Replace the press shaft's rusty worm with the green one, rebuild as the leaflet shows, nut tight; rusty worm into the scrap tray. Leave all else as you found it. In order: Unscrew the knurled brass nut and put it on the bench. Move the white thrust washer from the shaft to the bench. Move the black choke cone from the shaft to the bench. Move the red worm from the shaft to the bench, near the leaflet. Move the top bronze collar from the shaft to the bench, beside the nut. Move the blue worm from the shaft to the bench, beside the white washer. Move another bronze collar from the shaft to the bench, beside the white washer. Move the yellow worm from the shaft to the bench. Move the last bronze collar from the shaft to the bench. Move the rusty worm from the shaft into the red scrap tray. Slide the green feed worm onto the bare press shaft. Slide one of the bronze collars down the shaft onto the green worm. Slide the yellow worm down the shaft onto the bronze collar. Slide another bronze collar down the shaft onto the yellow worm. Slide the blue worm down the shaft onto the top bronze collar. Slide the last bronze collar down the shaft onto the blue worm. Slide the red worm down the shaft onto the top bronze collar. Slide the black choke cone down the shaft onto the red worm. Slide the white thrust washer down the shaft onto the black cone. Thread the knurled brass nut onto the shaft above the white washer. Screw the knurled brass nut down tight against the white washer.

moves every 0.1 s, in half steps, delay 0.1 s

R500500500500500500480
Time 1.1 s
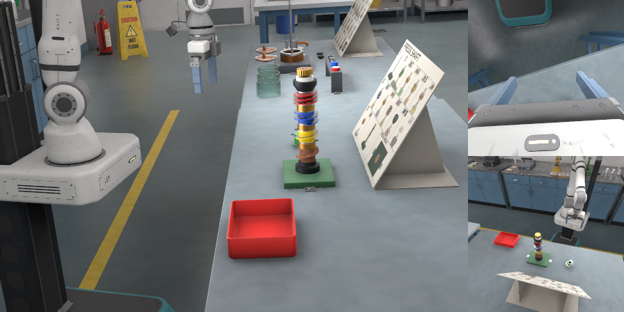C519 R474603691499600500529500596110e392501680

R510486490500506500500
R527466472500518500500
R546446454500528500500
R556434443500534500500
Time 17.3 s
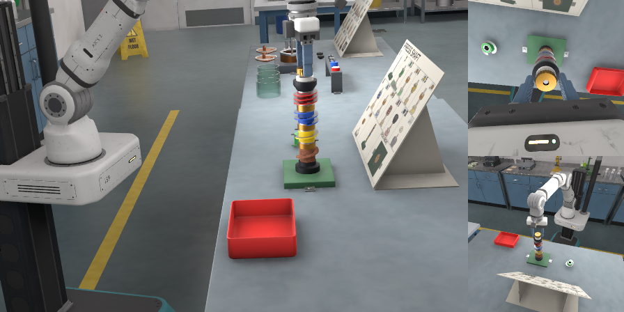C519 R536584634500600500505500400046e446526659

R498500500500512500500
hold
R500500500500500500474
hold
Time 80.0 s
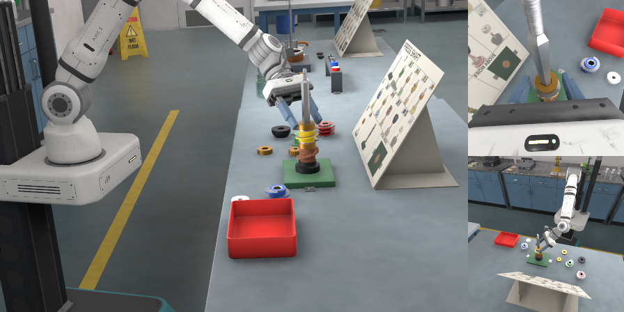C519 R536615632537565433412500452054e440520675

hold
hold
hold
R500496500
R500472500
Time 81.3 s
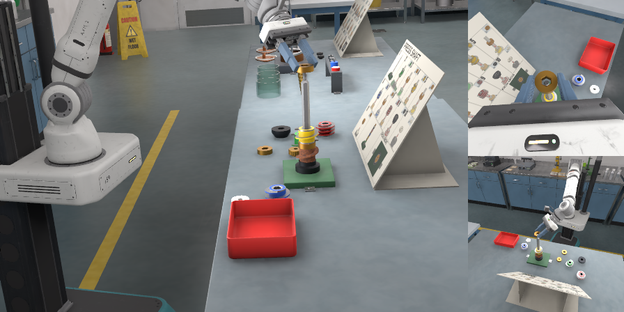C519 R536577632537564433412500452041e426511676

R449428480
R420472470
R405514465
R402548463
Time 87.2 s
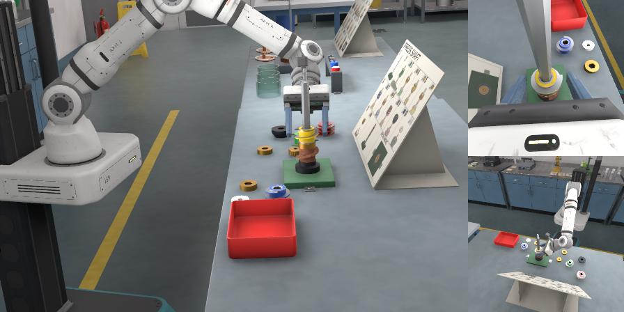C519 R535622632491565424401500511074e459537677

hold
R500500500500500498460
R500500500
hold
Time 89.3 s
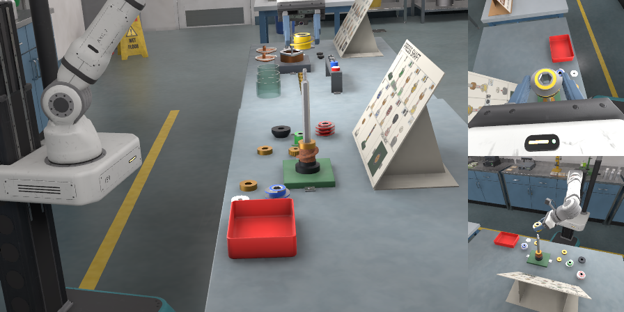C519 R533565632495565424400500506056e442521677

R420524517502460500500
R422548516500460500500
R422560518500460500500
R428576517500464500500
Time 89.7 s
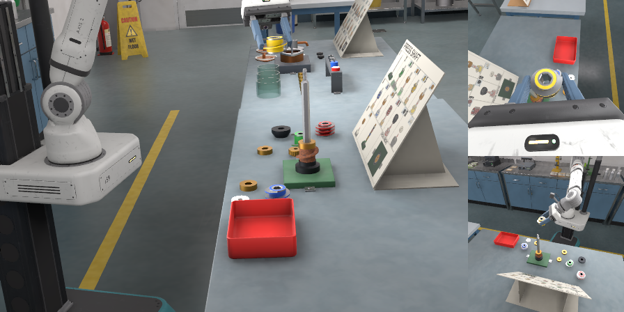C519 R518568635517564425402500478056e417507678

R435590513502468502500
R451604510502476502500
R463610510500484502500
R479614506500490500500
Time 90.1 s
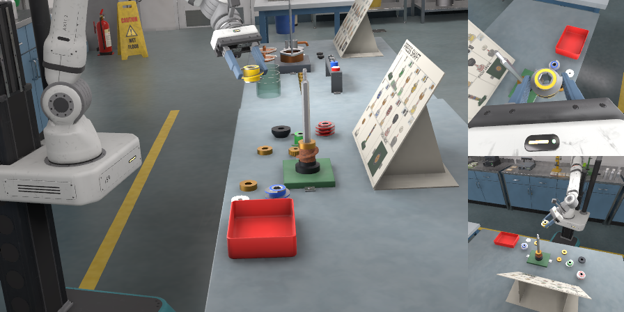C519 R504586637534564431410501456056e403503678

R491616504500494500500
R496616501
R498618500
R498618502
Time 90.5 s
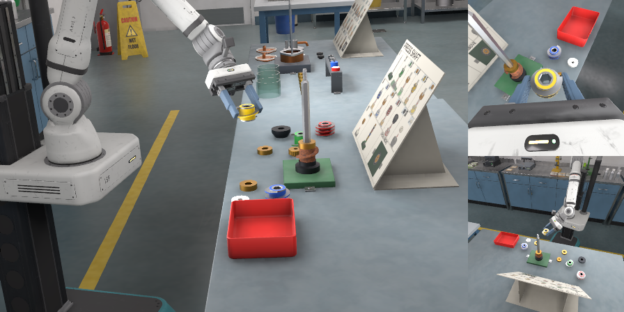C519 R502610638537564433412500452056e414506678

R498614502
R498602502
R500588500
R500564500
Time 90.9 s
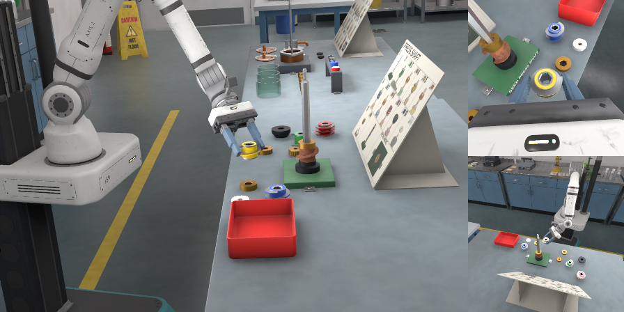C519 R502634638537564433412500452056e433515678

R498542500
R498518500
R498504500500500502500
hold
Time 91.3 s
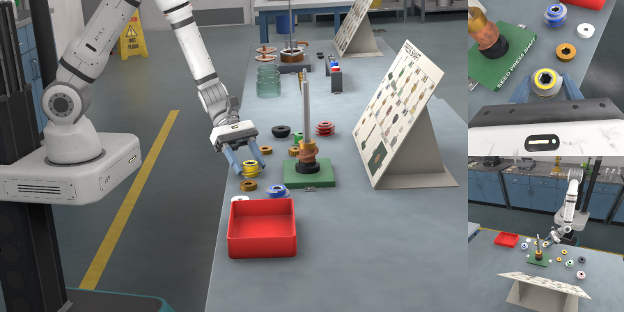C519 R502644638537564433412500452056e442521677

hold
R500498500500500500500
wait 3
R500500500500500500514
hold
hold
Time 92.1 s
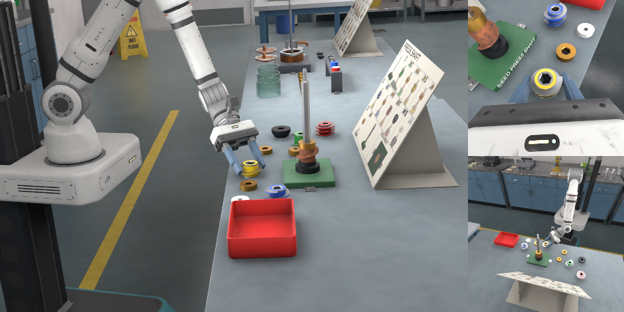C519 R502644638537564433412500452056e442521677

hold
R500498500
R502476498
R503446493
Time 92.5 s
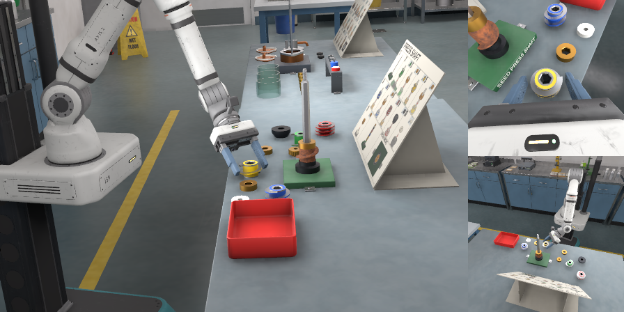C519 R502644638537564433412500452070e442521677

R514432469
R532438438
R560450447
R579454488
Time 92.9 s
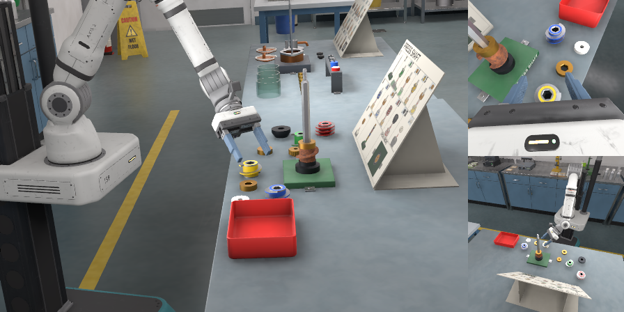C519 R505632632537564433412500452070e434515674

R584460540
R576468572
R575482558
R581498518
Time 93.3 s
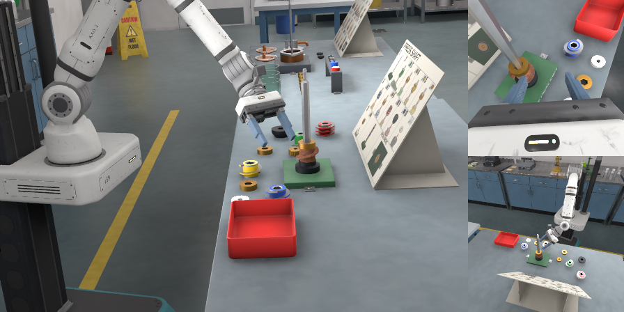C519 R519625634537564433412500452070e436517677

R572514473
R553520450
R527514455
hold
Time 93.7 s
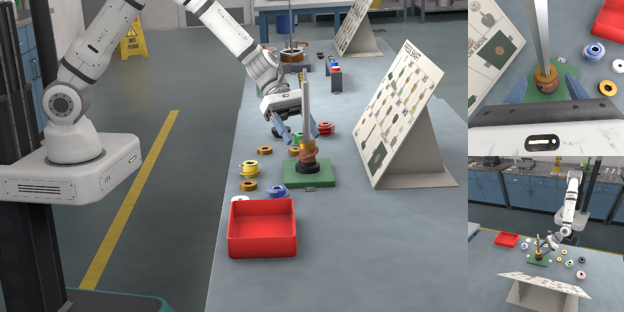C519 R535626635536564433412500452070e445524676

hold
hold
R500498500500500500493
hold
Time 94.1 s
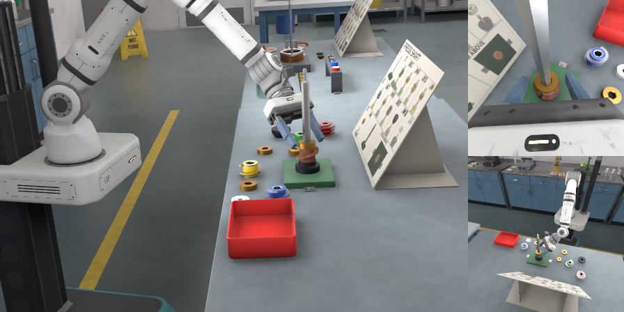C519 R536627632537564433412500452070e447525675

hold
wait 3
R498498500500500500467
hold
hold
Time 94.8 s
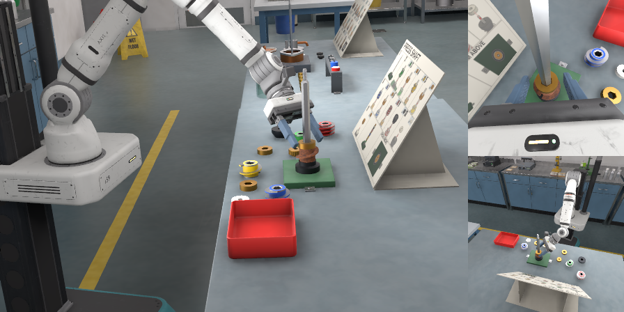C519 R536627632537564433412500452063e446525675

hold
hold
hold
R500482498
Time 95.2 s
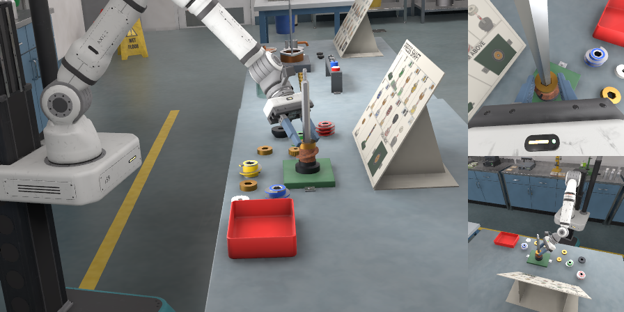C519 R536626632537564433412500452041e446524675

R500450498
R500412498
R502390498
R502380498
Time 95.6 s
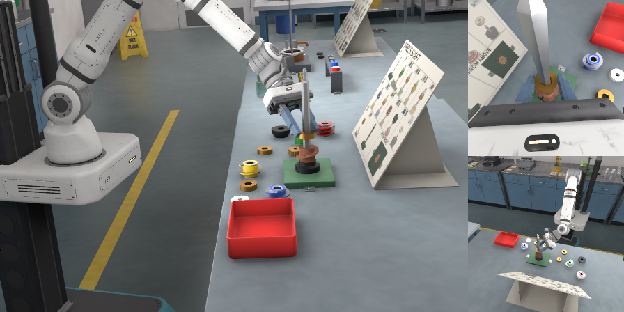C519 R536618632537565433412500452041e442521675

R500376498
R500376500
R502378498
R500378500
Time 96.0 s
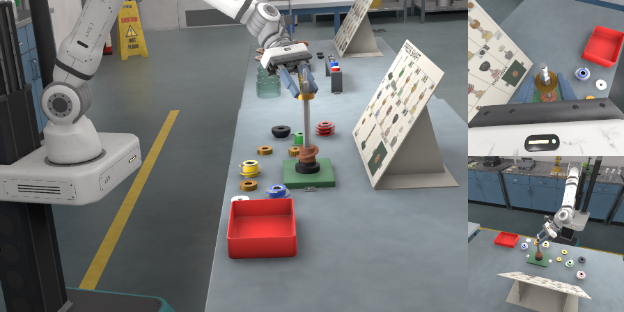C519 R536593632537565433412500452041e431514675

R500378500498500498500
R483394516
R458424543
R436460566
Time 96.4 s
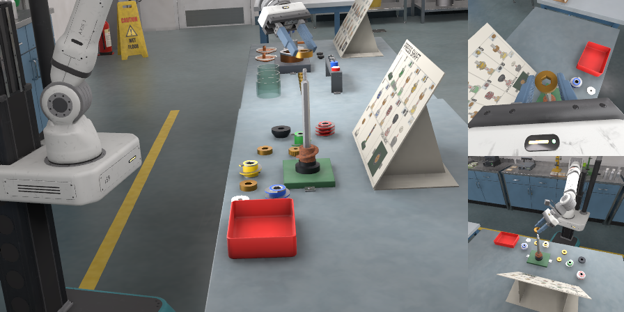C519 R535569633537564433412500452041e422509676

R425496581500500500500
R423528581
R426552577
R438574564
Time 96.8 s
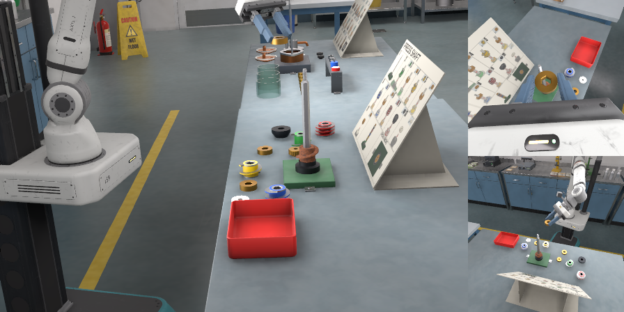C519 R523565646537564433412500452041e409505680

R453598549
R470614531
R485618515
R495620507
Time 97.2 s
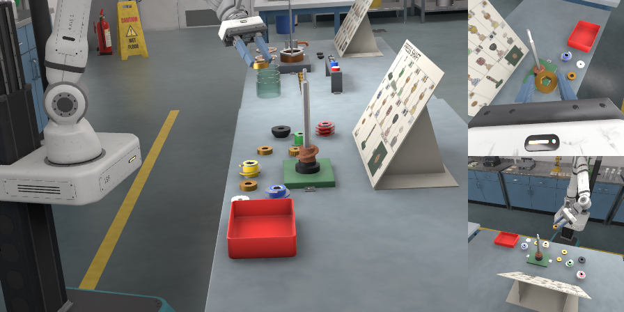C519 R511584658537564432412500452041e407504683

R498620502
R498620502
R498618500
R498620500
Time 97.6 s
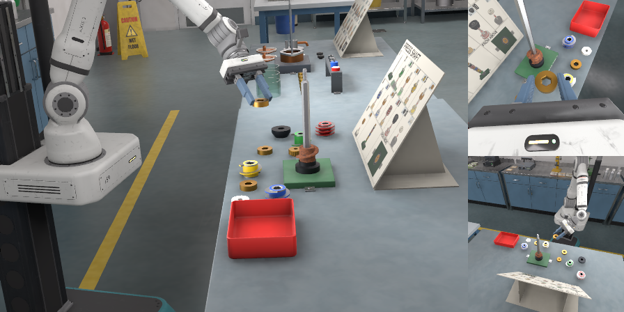C519 R510609659537564432412500452041e420509685

R498620500502500502500
R498612500
R500596502
R500576502
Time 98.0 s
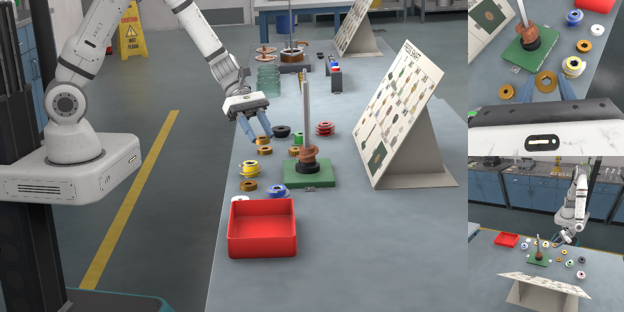C519 R510634659536564433412500452041e437518688

R500552500
R498530500
hold
hold
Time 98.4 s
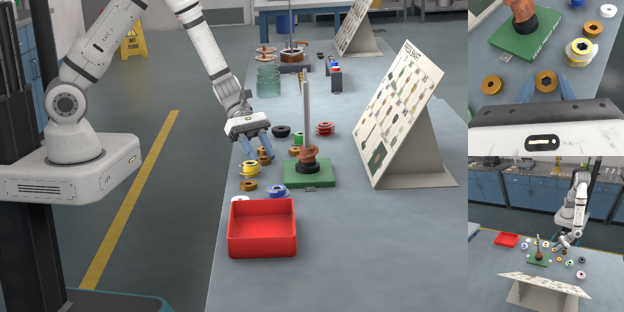C519 R510645659537564433412500452041e446525690

hold
R500500500500500500500
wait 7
R500500500500500500540
R500500500500500500540
R500500500500500500540
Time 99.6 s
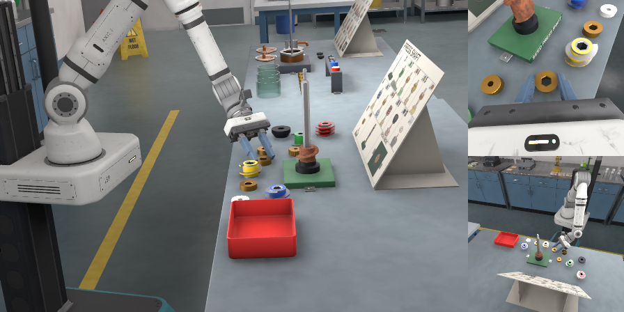C519 R510645659537564433412500452041e446525690

R500500500500500500534
hold
hold
hold
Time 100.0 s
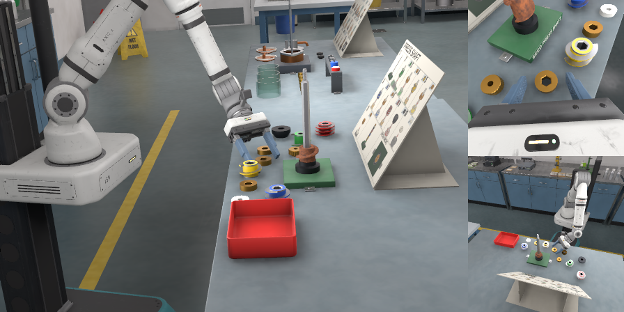C519 R510645659537564433412500452076e446525690

hold
R500492500
R502468498
R511444492
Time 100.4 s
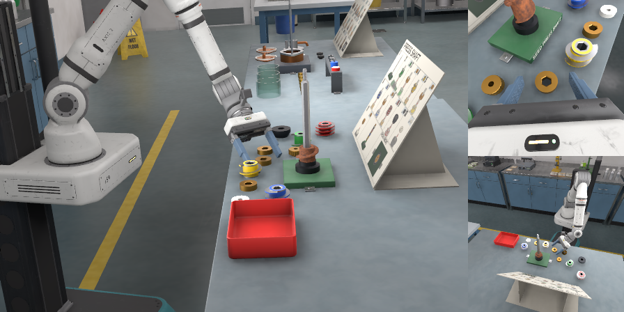C519 R510644659537564433412500452083e445524690

R534430479
R562434463
R579448447
R583466438
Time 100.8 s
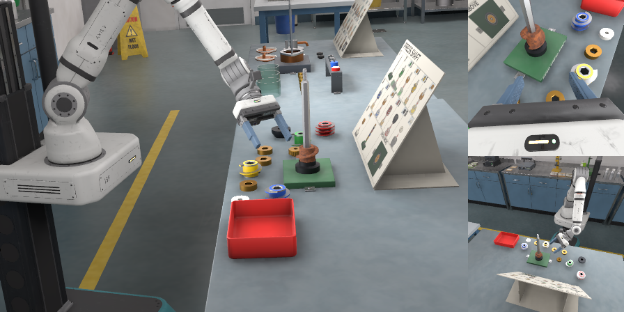C519 R517633655537564433412500452083e440520686

R577488427
R567504421
R552514424
R534518440
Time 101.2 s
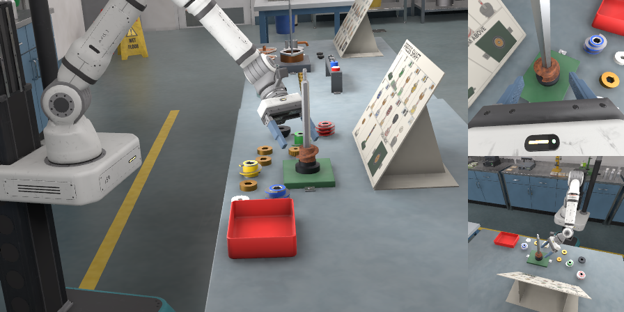C519 R534629639536565433412500452083e446524679

R517512466
hold
hold
hold
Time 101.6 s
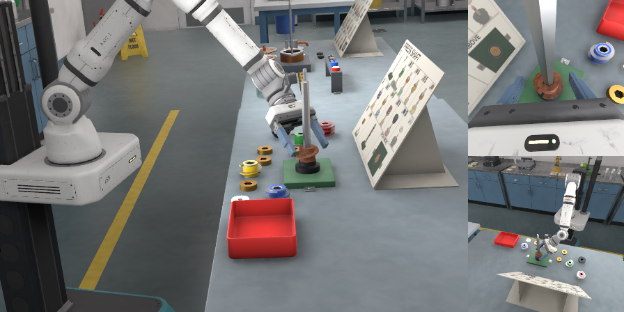C519 R537631633537564433412500452083e449527675

R500500500500500500460
R500500500500500500460
R500500500500500500460
R500500500500500500460
hold
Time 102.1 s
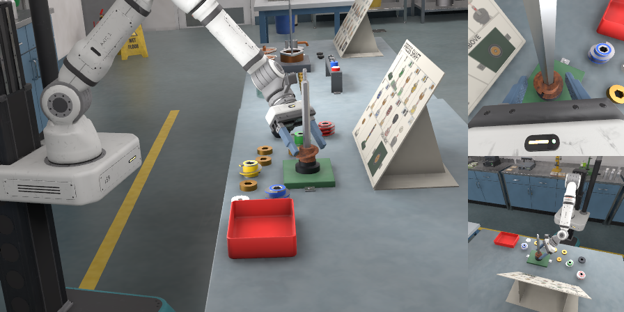C519 R537631633537564433412500452065e450527675

hold
hold
hold
R500492500
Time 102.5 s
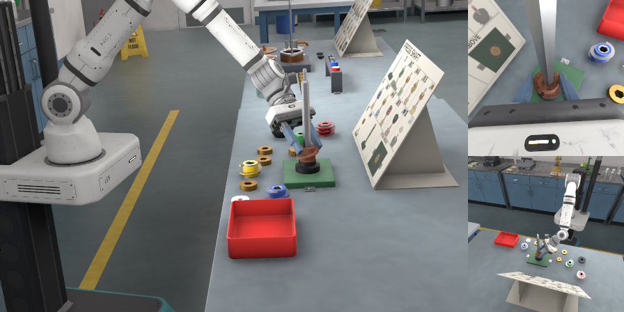C519 R537631633537564433412500452046e450527675

R500466500
R500432500
R500402500
R498386500
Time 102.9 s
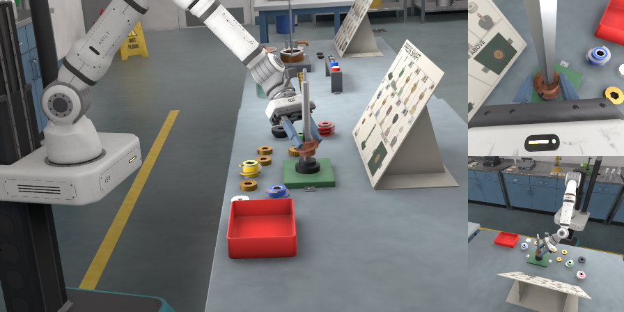C519 R537625633537564433412500452046e446524675

R498382500
R500382500
R500384500
R500382500
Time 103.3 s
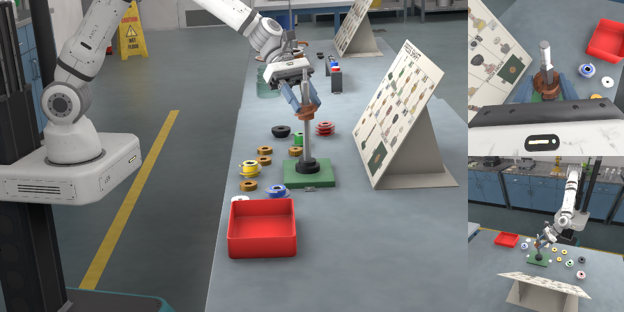C519 R537602633537565433412500452046e435516675

R500384500
R500386500
R500384500
R496388493
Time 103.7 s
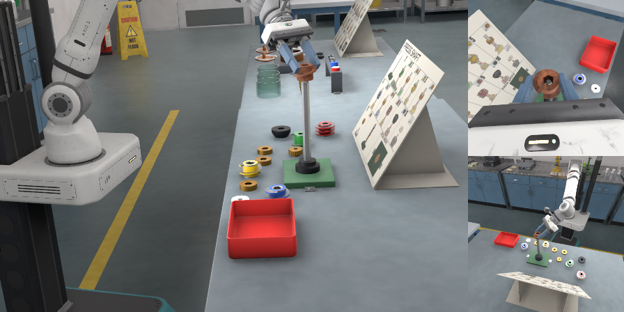C519 R537579633536565433412500452046e427512676

R487410466500504498500
R474440436500510500500
R465478411502514502500
R461508402502516502500
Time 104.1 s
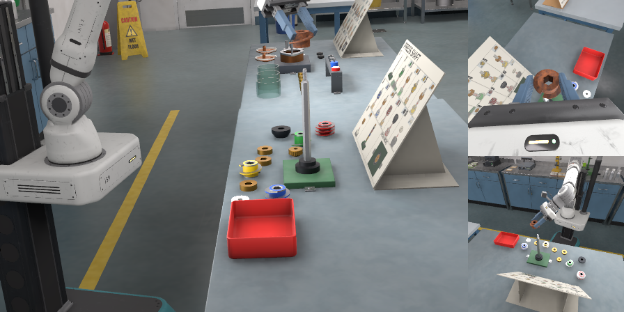C519 R535560626534565432411500455046e422509674

R460522396502516502500
R458524396502516502500
R458524396502516502500
R458524396502516502500
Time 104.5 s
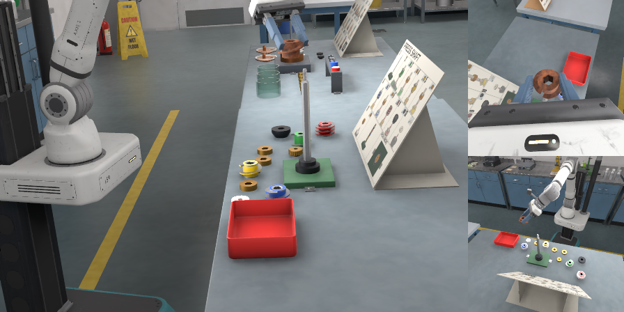C519 R527563605526567431406500465046e422510668

R458524396504516501500
R458524396504516499500
R458532398502516500500
R461540402502514502500
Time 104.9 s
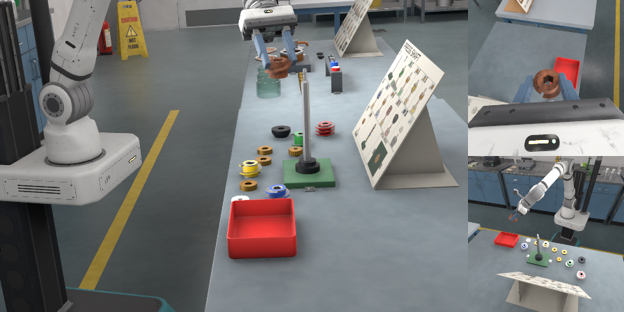C519 R520568586519569430403500474046e423512660

R463552410502514502500
R466564417502512500500
R470578426502512500500
R475588438502510500500
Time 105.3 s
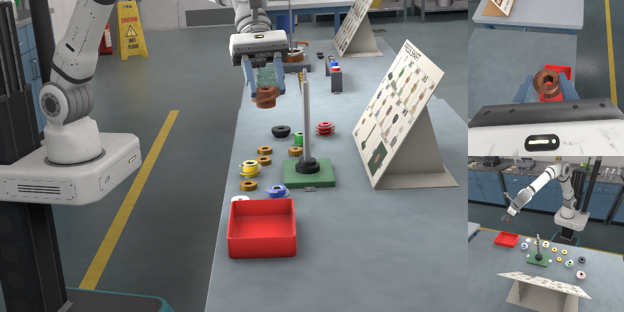C519 R511580564511571430401500485046e427516651

R480598453500508502500
R485604466500504502500
R492608479500502500500
R494608489
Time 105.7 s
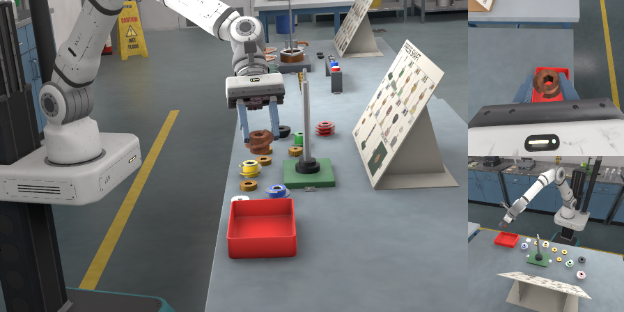C519 R507600553506572431400500491046e432522643

R498596498500502500500
R498576500
R500542502
hold
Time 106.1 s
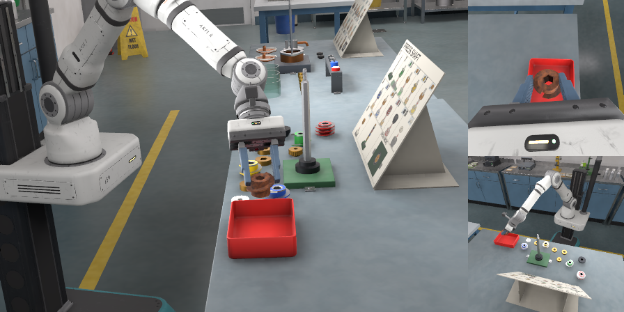C519 R507620552505572431400500492046e438528638

hold
hold
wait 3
R498496500
hold
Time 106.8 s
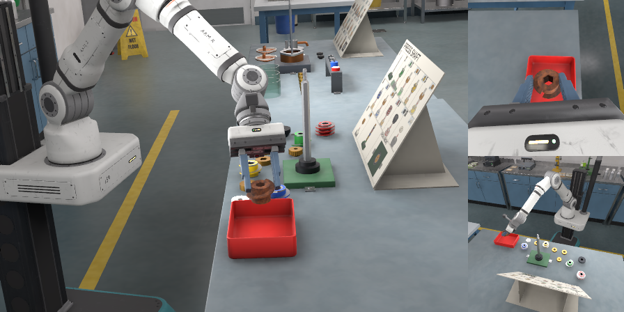C519 R506622552505572431400500492046e438529638

hold
R500498500
hold
R500518500
R498550500
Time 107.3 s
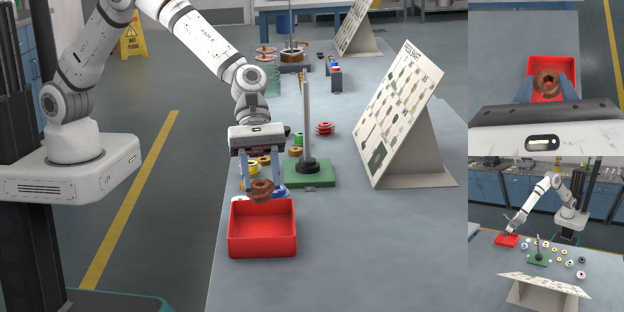C519 R506622552505572431400500492046e438529638

R498574498
R498574498
R498560500
R498544500
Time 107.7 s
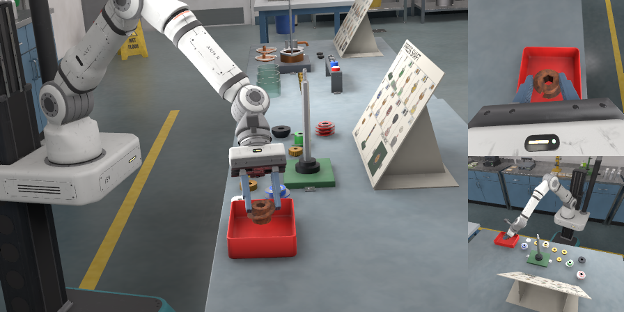C519 R506634551505572431400500492046e442534634

R500524500
hold
R500498502
hold
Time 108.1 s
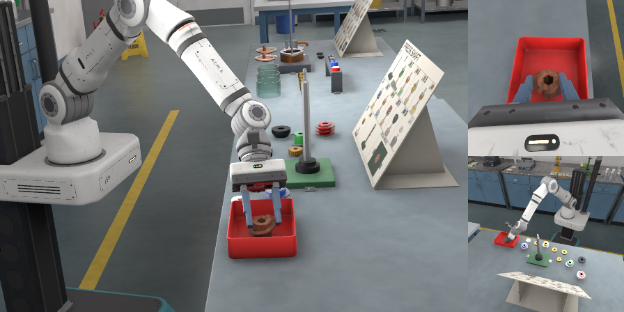C519 R506641551505572431400500492046e444538633

hold
R500500500
R500506500
R498510500
R500498500
hold
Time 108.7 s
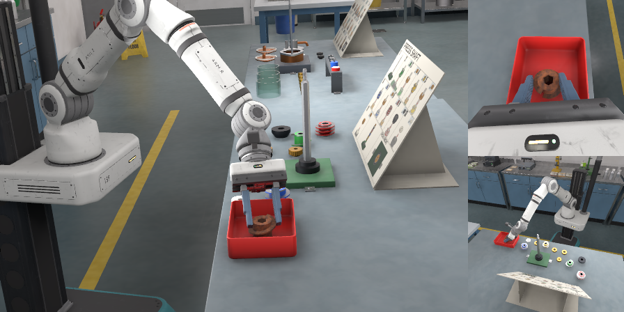C519 R506641551506571430400500492046e445538633

hold
R498498500
hold
hold
R500500500500500500512
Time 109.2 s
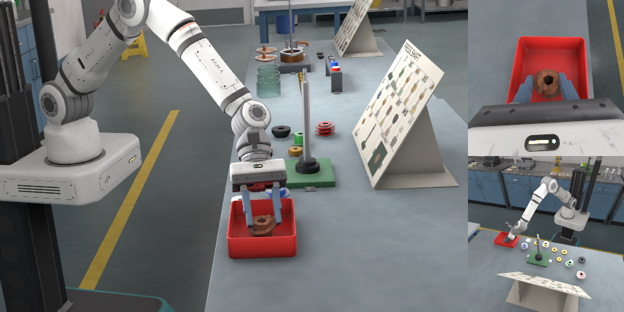C519 R506641551506572431400500492046e444538633

hold
hold
hold
R498500500
hold
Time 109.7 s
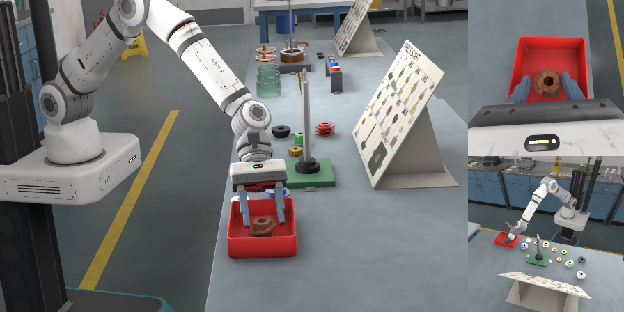C519 R506641551506572430400500492058e445538633

R498494500
R500466502
R502438508500498500500
R505424536500494500500
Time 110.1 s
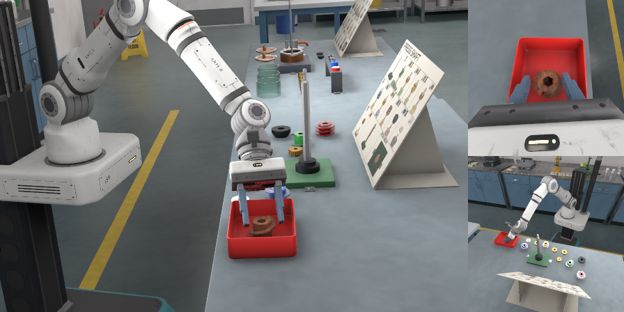C519 R506639551505572431400500492058e444536633

R508432566500490500500
R513456593500488500500
R514480607498486500500
R518496615498484500500
